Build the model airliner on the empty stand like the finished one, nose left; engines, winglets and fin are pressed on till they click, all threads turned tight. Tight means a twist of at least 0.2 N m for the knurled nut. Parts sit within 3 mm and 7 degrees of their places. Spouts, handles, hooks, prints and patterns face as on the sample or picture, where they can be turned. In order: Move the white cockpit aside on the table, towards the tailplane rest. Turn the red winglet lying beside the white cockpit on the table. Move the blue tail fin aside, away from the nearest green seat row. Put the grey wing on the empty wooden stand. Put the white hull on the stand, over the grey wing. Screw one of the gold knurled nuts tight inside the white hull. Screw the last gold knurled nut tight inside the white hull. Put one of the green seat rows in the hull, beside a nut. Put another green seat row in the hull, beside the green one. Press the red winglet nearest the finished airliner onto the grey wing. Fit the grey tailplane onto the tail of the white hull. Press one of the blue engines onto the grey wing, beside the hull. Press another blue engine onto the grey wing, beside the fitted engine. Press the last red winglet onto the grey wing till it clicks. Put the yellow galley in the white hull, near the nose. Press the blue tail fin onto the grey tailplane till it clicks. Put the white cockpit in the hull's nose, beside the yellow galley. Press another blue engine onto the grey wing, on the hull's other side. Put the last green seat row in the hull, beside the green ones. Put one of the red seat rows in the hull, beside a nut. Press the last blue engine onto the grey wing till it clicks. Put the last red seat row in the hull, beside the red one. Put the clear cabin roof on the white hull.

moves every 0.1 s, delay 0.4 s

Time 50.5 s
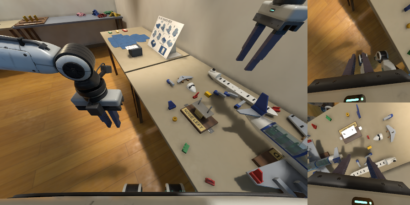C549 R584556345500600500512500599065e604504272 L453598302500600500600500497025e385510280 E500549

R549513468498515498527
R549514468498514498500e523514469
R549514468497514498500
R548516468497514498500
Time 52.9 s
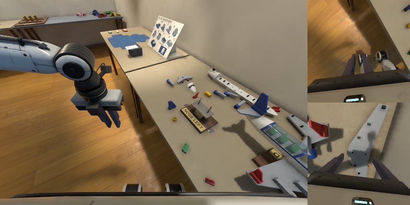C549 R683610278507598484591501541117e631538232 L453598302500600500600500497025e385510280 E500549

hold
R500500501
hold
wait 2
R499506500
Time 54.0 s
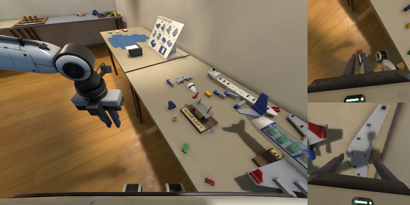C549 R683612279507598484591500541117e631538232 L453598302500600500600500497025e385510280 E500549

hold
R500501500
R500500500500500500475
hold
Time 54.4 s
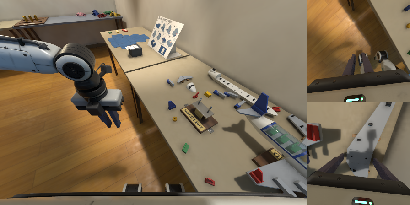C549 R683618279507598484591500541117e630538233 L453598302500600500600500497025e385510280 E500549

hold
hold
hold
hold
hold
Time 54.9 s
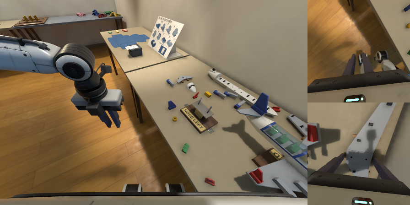C549 R683618279507598484591500541111e630538233 L453598302500600500600500497025e385510280 E500549

hold
R500490500500500500504
R499478501
R495462503500502500500
R489449504500504499500
R478446508501507499500
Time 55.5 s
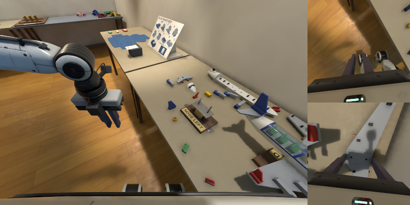C549 R683618279507598484591500541100e630538233 L453598302500600500600500497025e385510280 E500549

R468450511501511500500
R458458514501514501500
R454466517501515501500
R465478513501511500500
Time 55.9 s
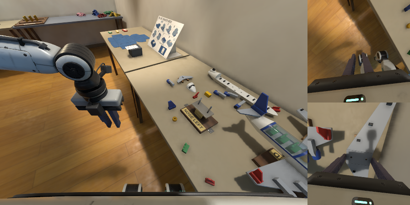C549 R679600280507598484593499537100e631538230 L453598302500600500600500497025e384510280 E500549

R479488507501506500500
R486493504500505501500
R487494505500504501500
R487493506500504500500
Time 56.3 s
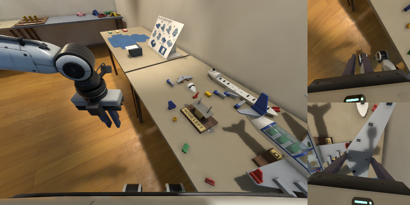C549 R662583287504599485598498517100e631536230 L453598302500600500600500497025e385510280 E500549

R488493505501504500500e500493501 Le501500500
R488493504501504500500e499492499
R487492505501504500500e499492499
R480488507501506500500e499490502
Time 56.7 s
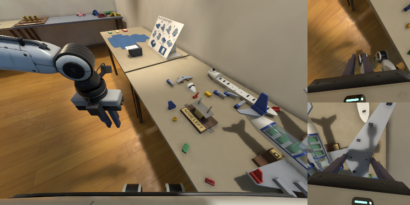C549 R656580289503599485599499510100e630535231 L453598302500600500600500497025e385510280 E500549

R465481513501512501500e498484507
R451475518501516501500e496478510
R445475519501518500500e495480514
R443478520501519500500e494484517
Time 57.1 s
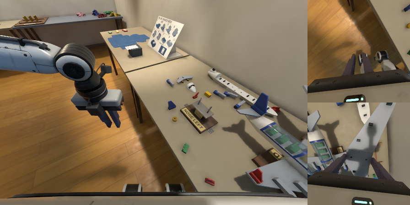C549 R650577291502599486600498503100e630532231 L453598302500600500600500497025e385510280 E500549

R442483521501519501500
R441486522501519502500
R440489522500519502500
R440493522500519502500
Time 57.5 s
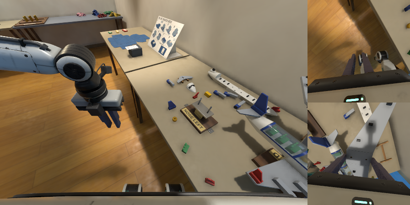C549 R629567299499599487597498478100e628523237 L453598302500600500600500497025e385510280 E500549

R440497522500520502500e484477523
R440500522500520501500e481477524
R440501522500520501500e479480526
R440503523500519502500e477482527
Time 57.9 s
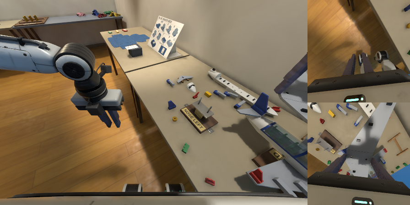C549 R603561309494599488587499450100e623514247 L453598302500600500600500497025e385510280 E500549

R440505522499519502500e474483528
R444512520499518502500e476491528
R456529517500514502500e486507525
R471543511500509502500e494516520
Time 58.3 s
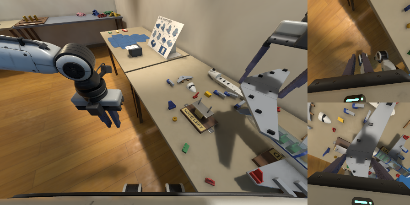C549 R577562318490599490567500426100e614504259 L453598302500600500600500497025e385510280 E500549

R487546506
R496539502
R500528501
R501516501
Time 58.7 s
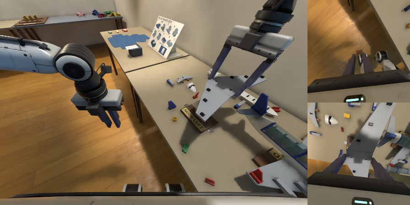C549 R556571326486599492548499412100e607505270 L453598302500600500600500497025e385510280 E500549

R500506500
hold
R500499500500501500500
hold
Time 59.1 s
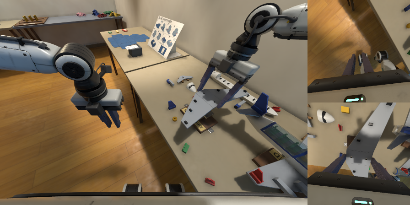C549 R554587327485599492546500411100e608510272 L453598302500600500600500497025e384510279 E500549

hold
R500500500
R500502499
R500504499
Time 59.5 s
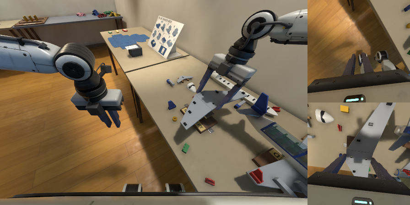C549 R554588327485599492545500411100e608510272 L453598302500600500600500497025e385510279 E500549

R500505499499500500500
R500505499
R500505500
R500505500
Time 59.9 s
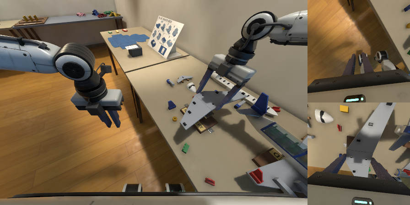C549 R554589327485599493545500411100e608510272 L453598302500600500600500497025e385510279 E500549

R500505500
R500504500
hold
hold
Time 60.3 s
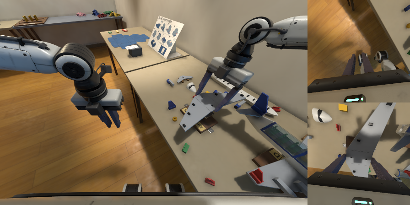C549 R554591327485598492546500411100e608511273 L453598302500600500600500497025e385510279 E500549

hold
R500501500
R499503500500499501500
R499505499
R500505499e503506500
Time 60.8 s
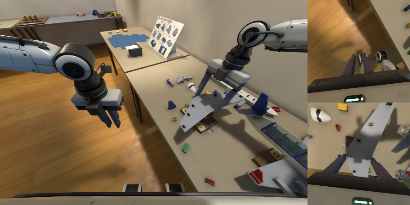C549 R554593327485598492545500411100e608512273 L453598302500600500600500497025e385510279 E500549

R500505500e503506500
R500505500e502506501
R500504500
R500505500
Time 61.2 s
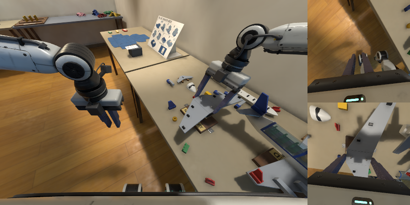C549 R554595327484598492546500411100e609513273 L453598302500600500600500497025e385510279 E500549

R500505500
R500505500
R500505500
R500505500
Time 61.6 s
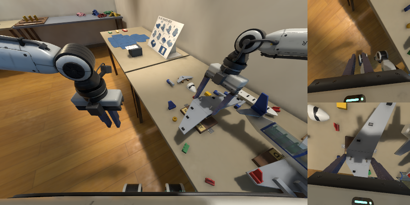C549 R554597327484598492546500411100e609516274 L453598302500600500600500497025e385510280 E500549

R500505500
R500504499
R500504500
R500503500
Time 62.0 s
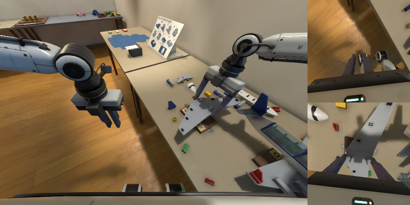C549 R554600327484598492546500411100e609517274 L453598302500600500600500497025e385510280 E500549

hold
hold
R500502500500500500510
hold
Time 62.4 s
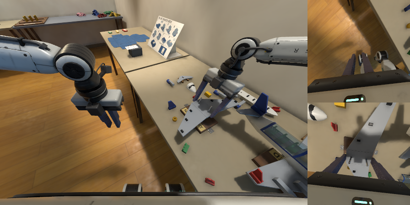C549 R554602327484598492546500411100e609517274 L453598302500600500600500497025e385510280 E500549

hold
hold
hold
hold
R500489500
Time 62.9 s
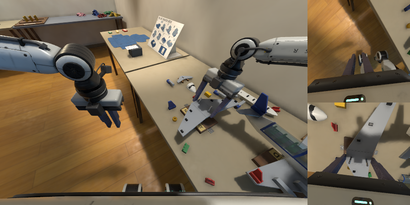C549 R554602327484598492546500411110e609517275 L453598302500600500600500497025e385510280 E500549

R500477500
R500466500
R500461500
R500467500
R500479500500500500500
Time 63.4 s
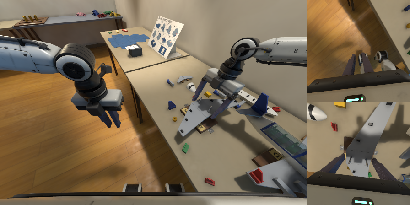C549 R554599327484598492546500411110e609516274 L453598302500600500600500497025e385510279 E500549

R500490500
hold
hold
hold
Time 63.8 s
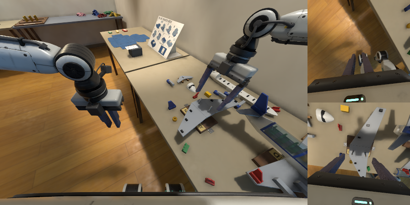C549 R554584327484598492546500411110e609512272 L453598302500600500600500497025e385510280 E500549

hold
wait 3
B498500505
B492500519
R499500499 B485499537
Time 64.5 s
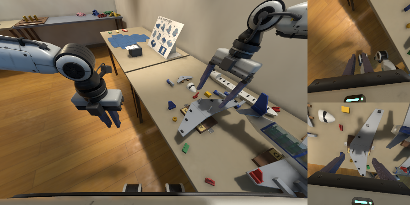C549 R554583327484598492546500411110e609511271 L453598302500600500600500497025e385510280 E500549

B479499550
R499500500 L499500499 B476499555
B478499551
B484499538
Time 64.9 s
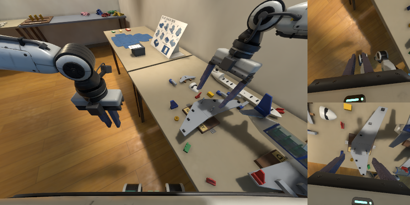C549 R553583326484598492546500411110e609511271 L453598302500600500600500497025e385510279 E500549

B492500520
L501500501 B503500505
R501500500 L501500501 B519500499
B534500499
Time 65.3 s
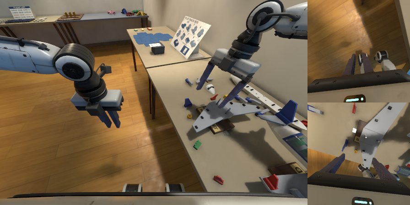C549 R553583327484598492546500411110e609511272 L453598302501600500600499497025e385510280 E500549

B543500501
B542500501
B533500501
B517500500
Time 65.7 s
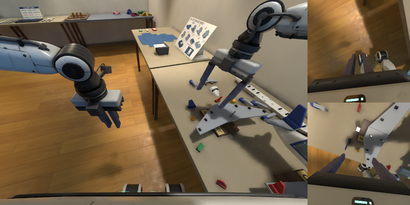C549 R553583327484598493546501411110e609511272 L453598302500600500600500497025e384510280 E500549

hold
hold
hold
hold
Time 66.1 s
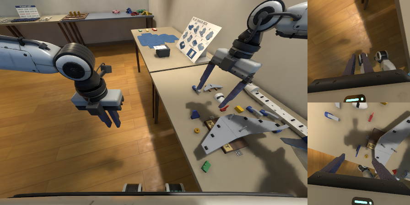C549 R553583326484598492546500411110e609511271 L453598302500600499600500497025e385510279 E500549

hold
hold
R510501501502497500463
R522502502504493500500
